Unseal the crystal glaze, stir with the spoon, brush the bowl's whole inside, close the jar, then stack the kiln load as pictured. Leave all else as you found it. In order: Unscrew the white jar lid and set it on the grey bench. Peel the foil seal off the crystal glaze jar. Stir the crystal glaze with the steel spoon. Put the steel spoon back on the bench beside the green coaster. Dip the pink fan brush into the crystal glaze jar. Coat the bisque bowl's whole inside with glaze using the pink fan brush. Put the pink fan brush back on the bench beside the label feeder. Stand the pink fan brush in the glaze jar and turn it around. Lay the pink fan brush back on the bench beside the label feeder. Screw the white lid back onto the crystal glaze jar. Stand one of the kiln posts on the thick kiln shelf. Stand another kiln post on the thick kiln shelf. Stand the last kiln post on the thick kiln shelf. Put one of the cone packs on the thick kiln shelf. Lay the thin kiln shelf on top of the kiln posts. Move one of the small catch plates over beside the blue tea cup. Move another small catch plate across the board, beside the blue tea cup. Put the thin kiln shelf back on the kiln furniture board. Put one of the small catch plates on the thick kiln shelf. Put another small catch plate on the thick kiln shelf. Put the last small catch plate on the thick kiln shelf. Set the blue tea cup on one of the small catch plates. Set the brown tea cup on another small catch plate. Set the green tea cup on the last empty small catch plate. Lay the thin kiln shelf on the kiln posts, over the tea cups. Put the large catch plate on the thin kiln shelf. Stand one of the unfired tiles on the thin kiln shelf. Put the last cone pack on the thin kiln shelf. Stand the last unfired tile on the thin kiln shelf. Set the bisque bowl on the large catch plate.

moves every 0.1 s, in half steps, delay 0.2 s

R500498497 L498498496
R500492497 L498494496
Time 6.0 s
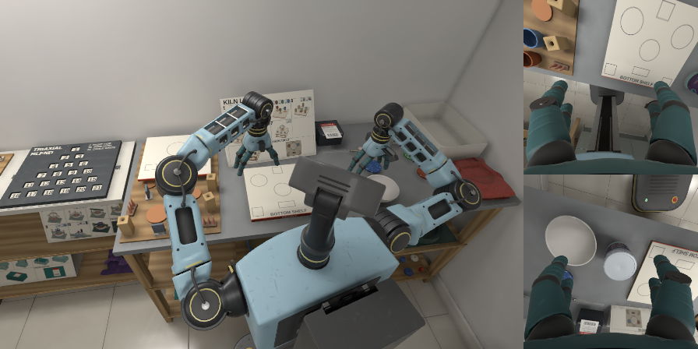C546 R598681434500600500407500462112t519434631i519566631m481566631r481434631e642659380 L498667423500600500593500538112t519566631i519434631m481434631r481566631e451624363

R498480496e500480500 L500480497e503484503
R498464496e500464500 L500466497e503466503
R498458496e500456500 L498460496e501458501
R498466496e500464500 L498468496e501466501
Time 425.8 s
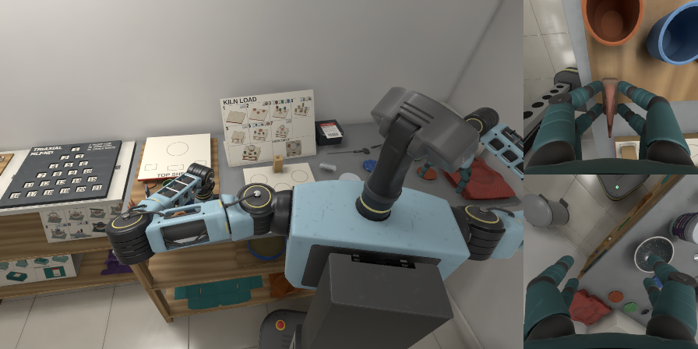C546 R648668409500600500420500560098t519443631i519557631m481557631r481443631e683635345 L454717403499600500493500600017t518516631i519483631m481483631r481516631e431638334

L549420514500498500500e498510514
L578404524
L597418530500496500500
L612438536
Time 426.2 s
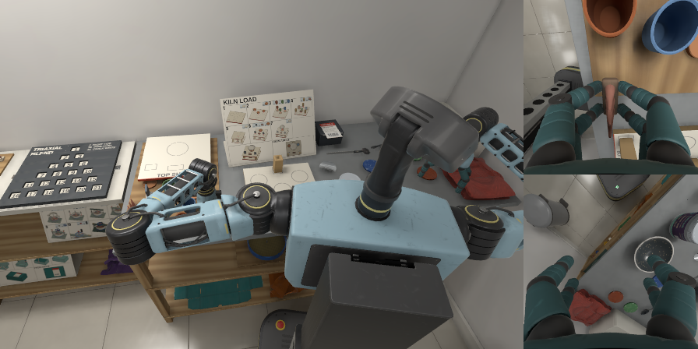C546 R648668409500600500420500560098t519443631i519557631m481557631r481443631e683635345 L461706406499600500492500600017t518516631i519483631m481483631r481516631e431639336

L623454540499496499500
L628470540
L630484541500496497500
L631500540
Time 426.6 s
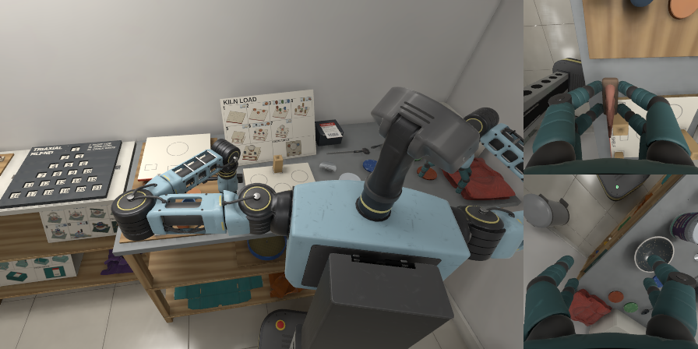C546 R648668409500600500420500560098t519443631i519557631m481557631r481443631e683635345 L482697413499600500490500599017t518516631i519483631m481483631r481516631e430636358

L631512540500496497500e564470651
L630528538500496497500
L624540539501496499500
L615560536501496499500
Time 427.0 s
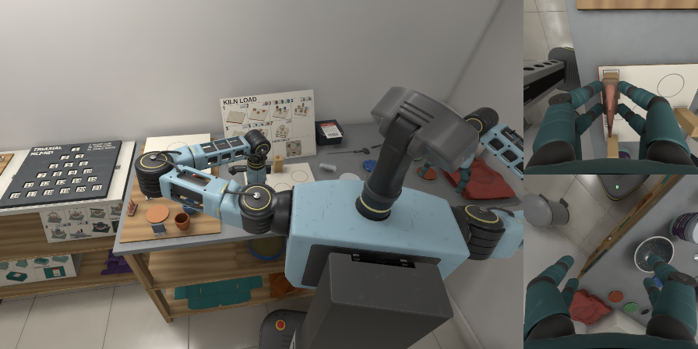C546 R648668409500600500420500560098t519443631i519557631m481557631r481443631e683635345 L503698420499600499488501599017t518516631i519483631m481483631r481516631e440630386

L604576531503496497500
L581592524
L556598515503498497500
L529582507
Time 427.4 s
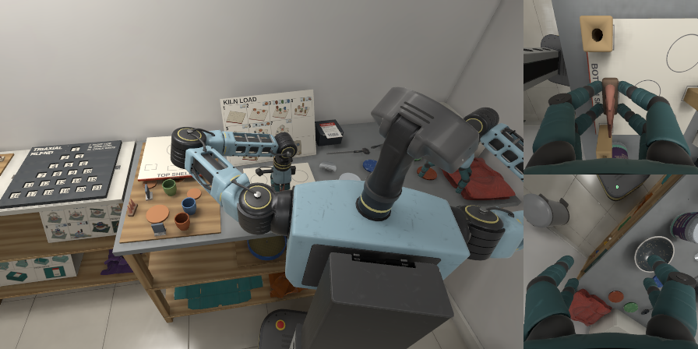C546 R648668409500600500420500560098t519443631i519557631m481557631r481443631e683635345 L523709427498600499485501599017t518516631i519483631m481483631r481516631e456633404

L510558501
L501532499
hold
hold
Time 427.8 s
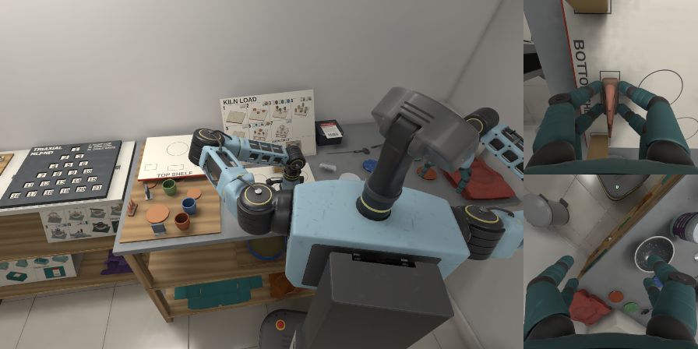C546 R648668409500600500420500560098t519443631i519557631m481557631r481443631e683635344 L528723428499600499485500599017t518516631i519483631m481483631r481516631e461639407

hold
hold
Lt500496499i500507498m500506498r500494498
Lt500501500i500501500m500501500r500501500
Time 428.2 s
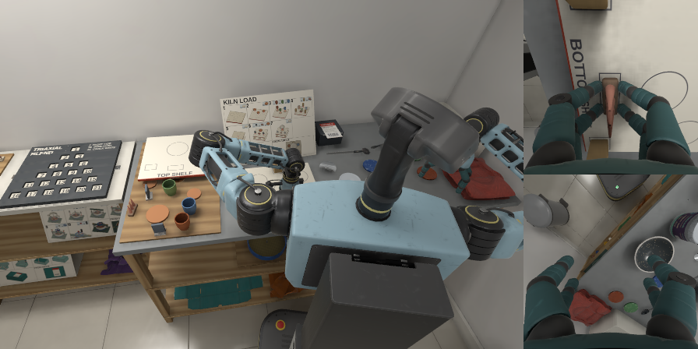C546 R648668409500600500420500560098t519443631i519557631m481557631r481443631e683635345 L528724428499600500485500599017t518516631i519483631m481483631r481516631e461639407

Lt500502500i500498500m500498500r500502500
Lt500504500i500496500m500496500r500504500
Lt500508500i500492500m500492500r500507500
Lt500509500i500491500m500491500r500508500
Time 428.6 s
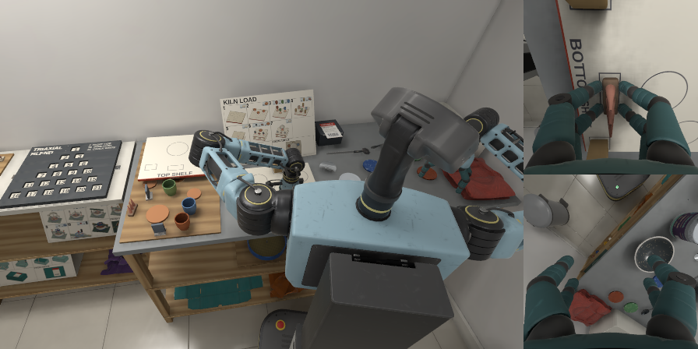C546 R648668409500600500420500560098t519443631i519557631m481557631r481443631e683635345 L528724428499600500485500599021t518518631i519481631m481481631r481519631e461639407

Lt500508500i500491500m500491500r500508500
Lt500506500i500493500m500492500r500507500
L498492496
L497478497t500499500i500502500m500502500r500498500
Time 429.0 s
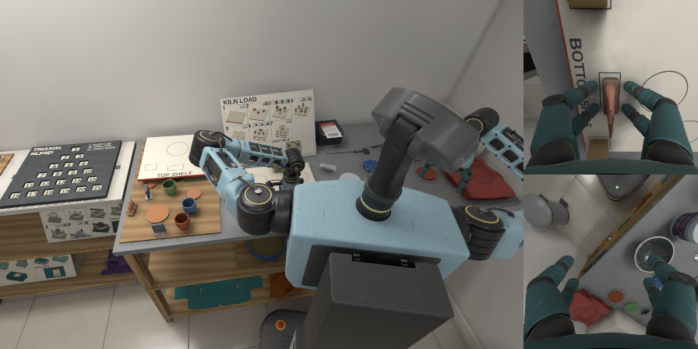C546 R648668409500600500420500560098t519443631i519557631m481557631r481443631e683635345 L529724428499600500485500599038t518527631i519473631m481473631r481526631e461639407

L499456499t500493499i500510499m500510499r500490499
L499438499t500489498i500515497m500516497r500485497e488468495
L500426497t500499500i500501500m500501500r500499500e490466496
L500422497m500497501r500504501e490462493
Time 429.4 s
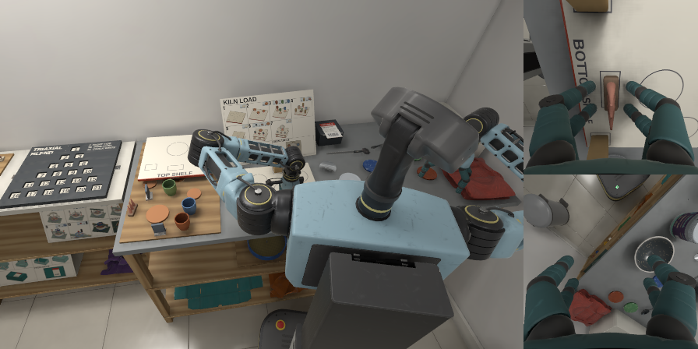C546 R648668409500600500420500560098t519443631i519557631m481557631r481443631e683635344 L528717428500600500485500599028t518522630i519479630m481478630r481521630e460636406

L499436499
L499462499
hold
hold
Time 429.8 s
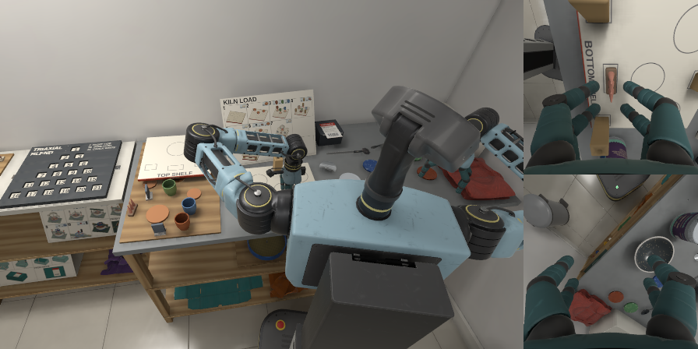C546 R648668409500600500420500560098t519443631i519557631m481557631r481443631e683634344 L528706428500600501485499599033t518525631i519476631m481476631r481524631e458631405

hold
hold
hold
hold
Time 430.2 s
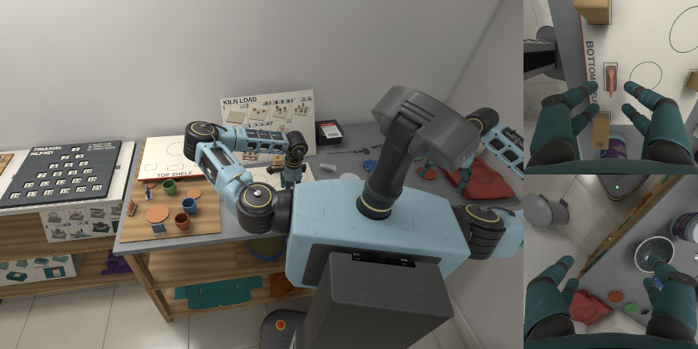C546 R648668409500600500420500560098t519443631i519557631m481557631r481443631e683634344 L529705428499600500485500599034t518525631i519475631m481475631r481524631e458631405

L499500499
hold
hold
hold
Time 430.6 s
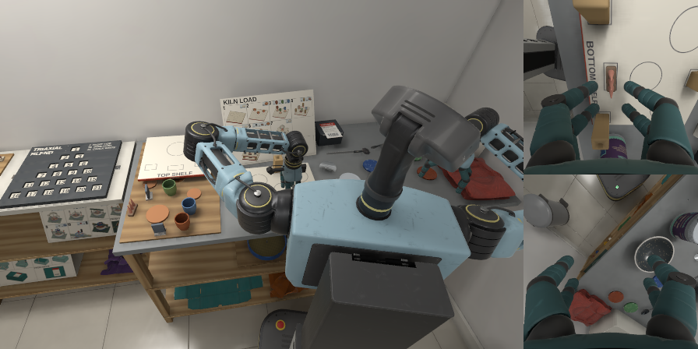C546 R648668409500600500420500560098t519443631i519557631m481557631r481443631e683634344 L529705428499600500485500599034t518525631i519475631m481475631r481524631e458631405

hold
hold
hold
hold
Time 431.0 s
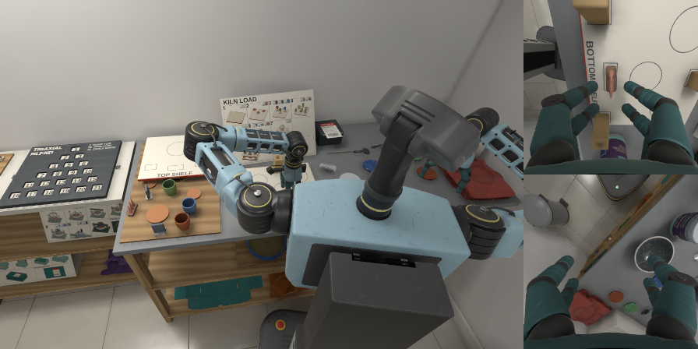C546 R648668409500600500420500560098t519443631i519557631m481557631r481443631e683634344 L529705428499600500485500599034t518525631i519475631m481475631r481524631e458631405

hold
hold
hold
hold
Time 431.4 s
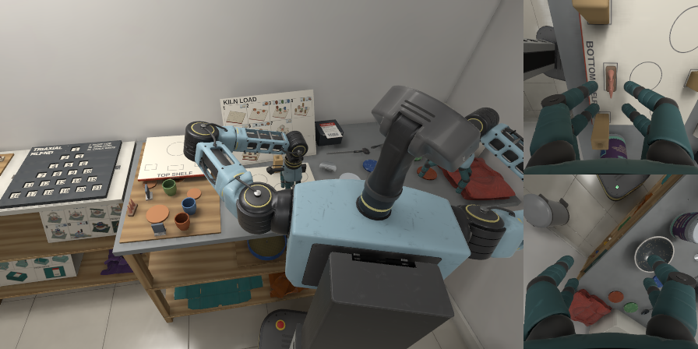C546 R648668409500600500420500560098t519443631i519557631m481557631r481443631e683634344 L529705428499600500485500599034t518525631i519475631m481475631r481524631e458631405

hold
hold
hold
hold
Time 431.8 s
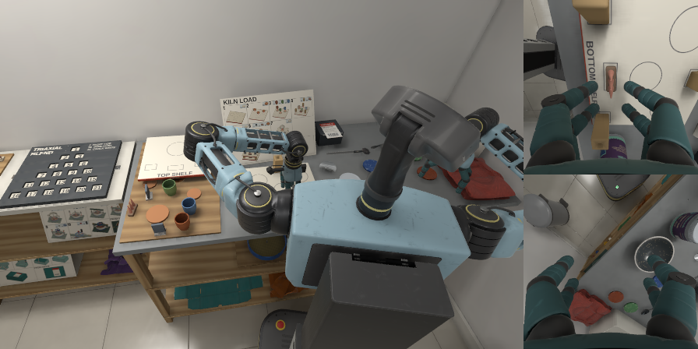C546 R648668409500600500420500560098t519443631i519557631m481557631r481443631e683634344 L529705428499600500485500599034t518525631i519475631m481475631r481524631e458631405

hold
hold
hold
hold
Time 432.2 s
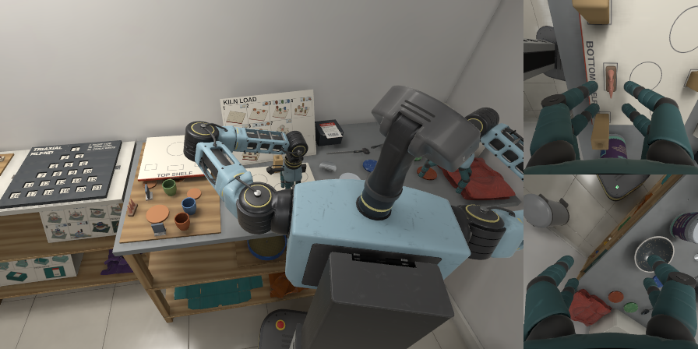C546 R648668409500600500420500560098t519443631i519557631m481557631r481443631e683634344 L529705428499600500485500599034t518525631i519475631m481475631r481524631e458631405

hold
hold
hold
hold
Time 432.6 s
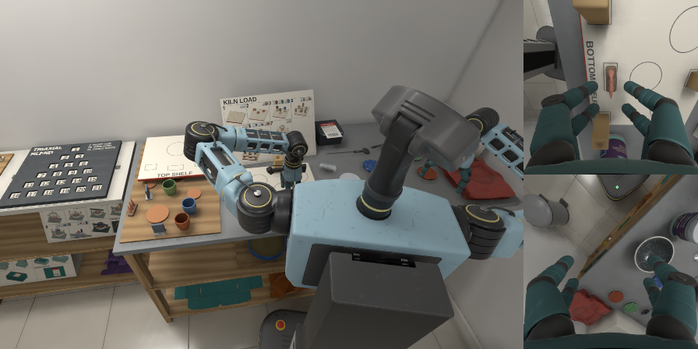C546 R648668409500600500420500560098t519443631i519557631m481557631r481443631e683634344 L529705428499600500485500599034t518525631i519475631m481475631r481524631e458631405

hold
hold
hold
hold
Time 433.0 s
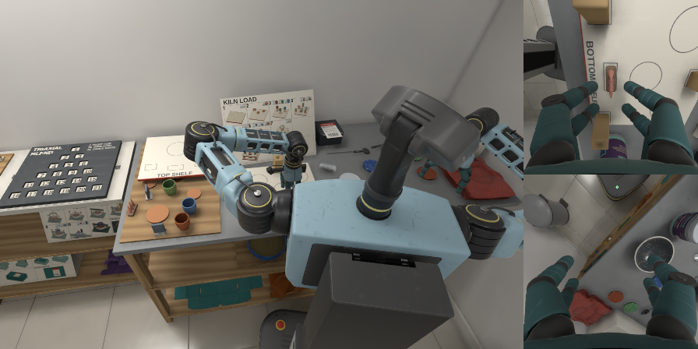C546 R648668409500600500420500560098t519443631i519557631m481557631r481443631e683634344 L529705428499600500485500599034t518525631i519475631m481475631r481524631e458631405

hold
hold
hold
hold
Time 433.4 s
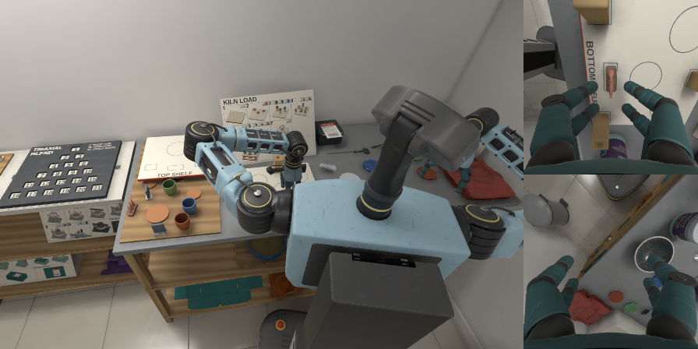C546 R648668409500600500420500560098t519443631i519557631m481557631r481443631e683634344 L529705428499600500485500599034t518525631i519475631m481475631r481524631e458631405

hold
hold
hold
hold
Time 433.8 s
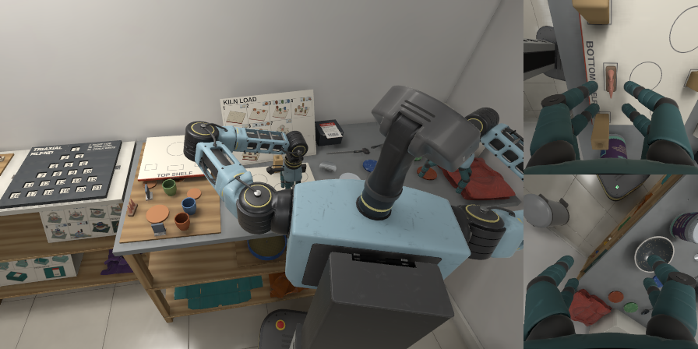C546 R648668409500600500420500560098t519443631i519557631m481557631r481443631e683634344 L529705428499600500485500599034t518525631i519475631m481475631r481524631e458631405

hold
hold
hold
hold
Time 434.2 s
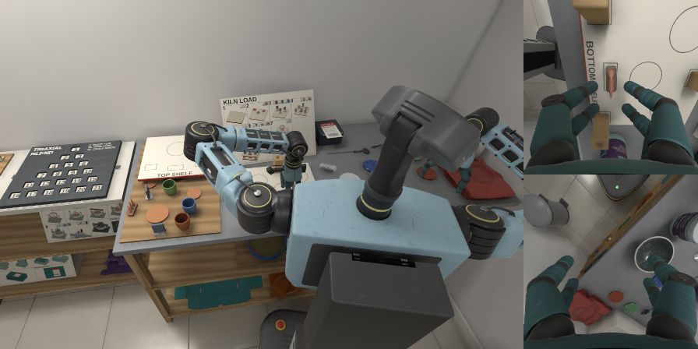C546 R648668409500600500420500560098t519443631i519557631m481557631r481443631e683634344 L529705428499600500485500599034t518525631i519475631m481475631r481524631e458631405

hold
hold
hold
hold
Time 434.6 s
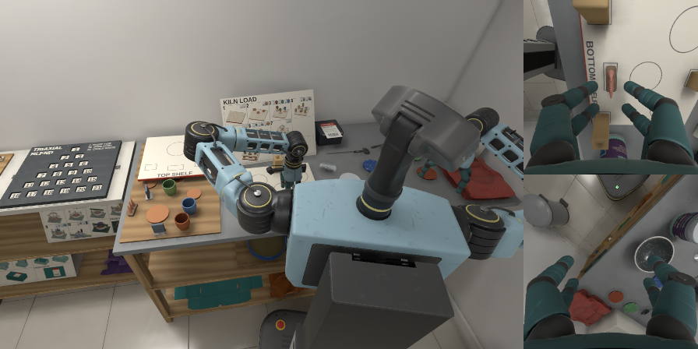C546 R648668409500600500420500560098t519443631i519557631m481557631r481443631e683634344 L529705428499600500485500599034t518525631i519475631m481475631r481524631e458631405

hold
hold
hold
hold
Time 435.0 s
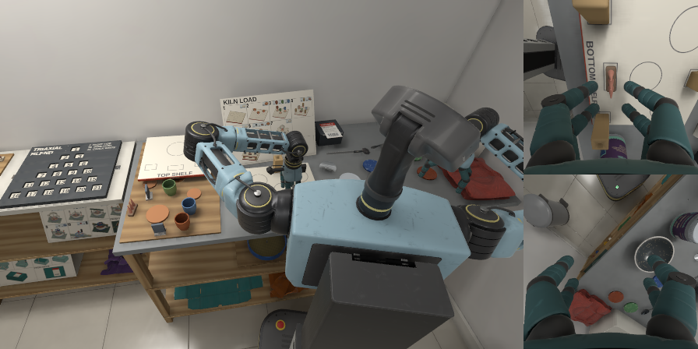C546 R648668409500600500420500560098t519443631i519557631m481557631r481443631e683634344 L529705428499600500485500599034t518525631i519475631m481475631r481524631e458631405

hold
hold
hold
hold
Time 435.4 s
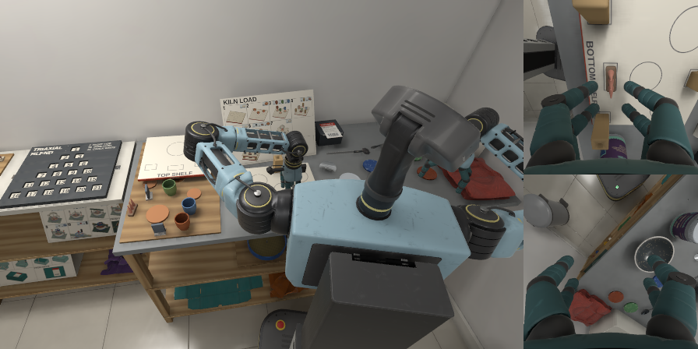C546 R648668409500600500420500560098t519443631i519557631m481557631r481443631e683634344 L529705428499600500485500599034t518525631i519475631m481475631r481524631e458631405

hold
hold
hold
hold
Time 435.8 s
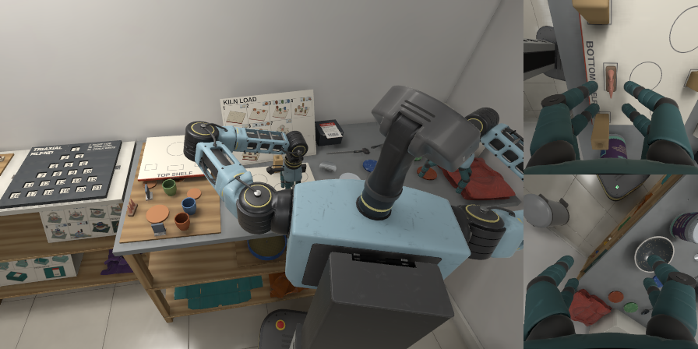C546 R648668409500600500420500560098t519443631i519557631m481557631r481443631e683634344 L529705428499600500485500599034t518525631i519475631m481475631r481524631e458631405

hold
hold
hold
hold
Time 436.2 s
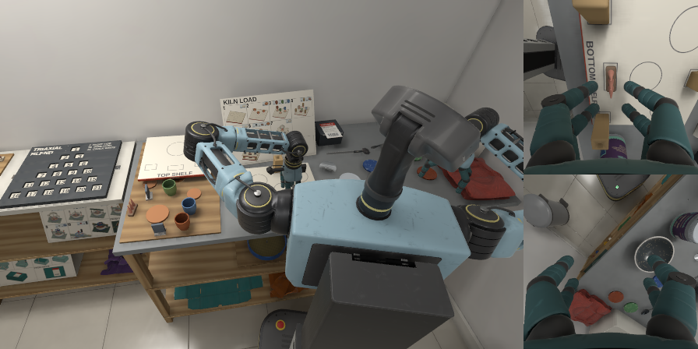C546 R648668409500600500420500560098t519443631i519557631m481557631r481443631e683634344 L529705428499600500485500599034t518525631i519475631m481475631r481524631e458631405

hold
hold
hold
hold
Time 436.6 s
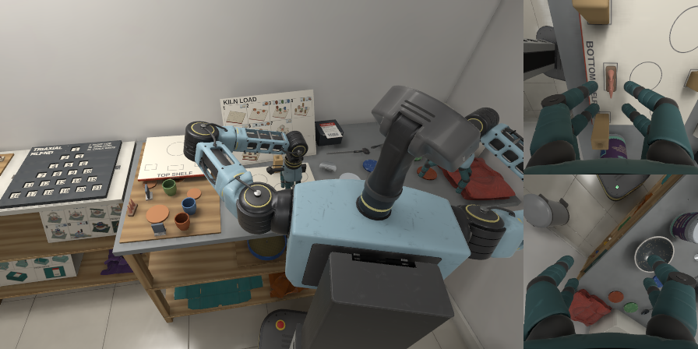C546 R648668409500600500420500560098t519443631i519557631m481557631r481443631e683634344 L529705428499600500485500599034t518525631i519475631m481475631r481524631e458631405

hold
hold
hold
hold
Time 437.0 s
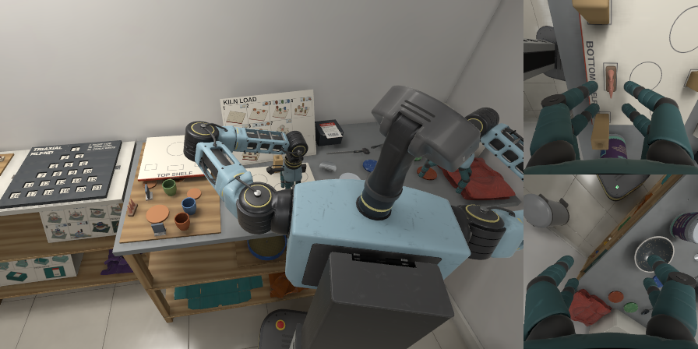C546 R648668409500600500420500560098t519443631i519557631m481557631r481443631e683634344 L529705428499600500485500599034t518525631i519475631m481475631r481524631e458631405

hold
hold
hold
hold
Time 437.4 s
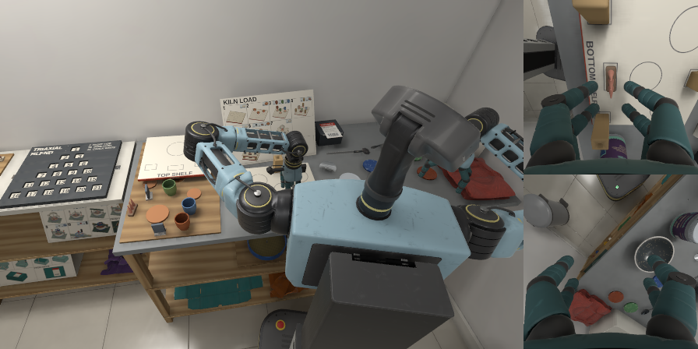C546 R648668409500600500420500560098t519443631i519557631m481557631r481443631e683634344 L529705428499600500485500599034t518525631i519475631m481475631r481524631e458631405

hold
hold
hold
hold
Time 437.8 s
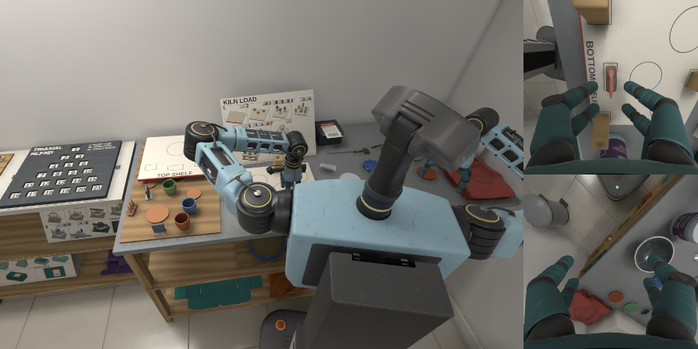C546 R648668409500600500420500560098t519443631i519557631m481557631r481443631e683634344 L529705428499600500485500599034t518525631i519475631m481475631r481524631e458631405

hold
hold
hold
hold
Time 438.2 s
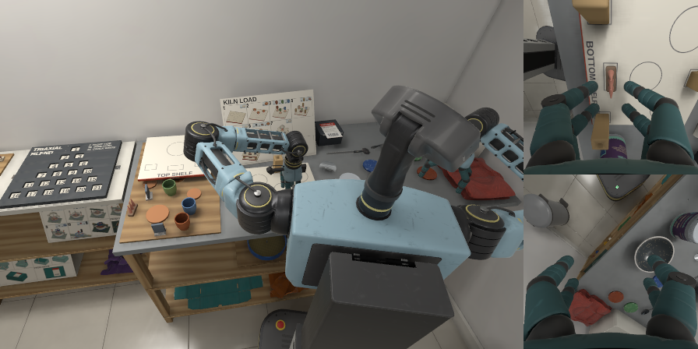C546 R648668409500600500420500560098t519443631i519557631m481557631r481443631e683634344 L529705428499600500485500599034t518525631i519475631m481475631r481524631e458631405

hold
hold
hold
L472464507
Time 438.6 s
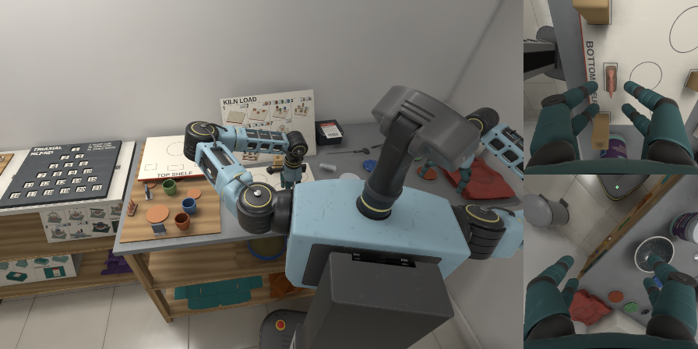C546 R648668409500600500420500560098t519443631i519557631m481557631r481443631e683634344 L529705428499600500485500599034t518525631i519475631m481475631r481524631e458631405

L446426519
L428402524
L429402522
L451432515
